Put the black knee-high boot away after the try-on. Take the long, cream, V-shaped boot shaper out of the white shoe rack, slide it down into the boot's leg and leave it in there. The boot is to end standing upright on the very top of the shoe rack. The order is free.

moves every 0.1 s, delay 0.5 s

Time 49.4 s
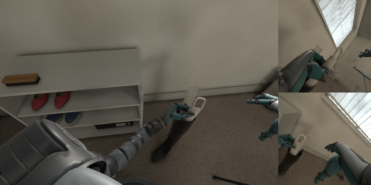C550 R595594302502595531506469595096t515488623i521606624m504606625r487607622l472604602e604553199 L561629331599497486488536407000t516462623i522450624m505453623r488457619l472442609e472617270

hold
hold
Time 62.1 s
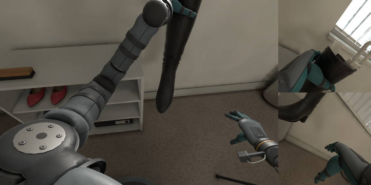C550 R600633311502591541505459591096t515488623i521606624m504606625r488607622l472604602e599577207 L539539387583531547549502413096t515514622i520394624m504395626r487397622l472399604e470578324

L472459518501491500500
L468464518500491499500
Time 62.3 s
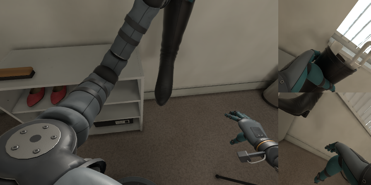C550 R599633311502591541505459591096t515488623i521606624m504606625r488607622l472604602e599577207 L535529392580531552554502416096t515514622i520394624m504395626r487397622l472399604e473570326

L464469518500492499500
L458476517501491500500
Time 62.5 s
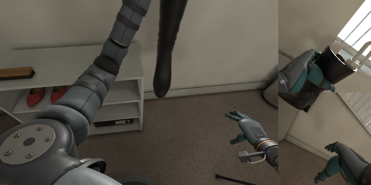C550 R599633311502591541505459591096t515488623i521606624m504606625r488607622l472604602e599577207 L530519396577531556558502419096t515514622i521394624m504395626r487397622l472399604e475562328

L455483516501491500500e486483500
L454491515500492500500e483489500
